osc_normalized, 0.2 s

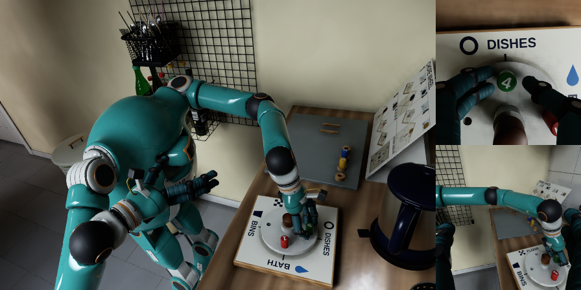R 344 -217 353, 22 97 -7, 98 -21 4, 126, tips 0 -75 146, 12 74 147, -12 74 147. L 579 -64 66, 32 -2 -95, -1 -100 2, 33, tips 0 26 145, 12 -25 147, -12 -24 146. Base. Camera 686 -606 777, -43 68 -59, 89 44 -15

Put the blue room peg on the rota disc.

[0.000, 0.000, 0.000, 0.000, 0.000, 0.000, -1.00, 0.000, 0.000, 0.000, 0.000, 0.000, 0.000, 0.000, 0.000, 0.000, 0.000, 0.000, 0.062, 0.000, 0.000, 0.000, 0.47, 0.000, 0.000, 0.000, 0.000, 0.000, 0.000, 0.000, 0.000, 0.000, 0.000, 0.000, 0.000]
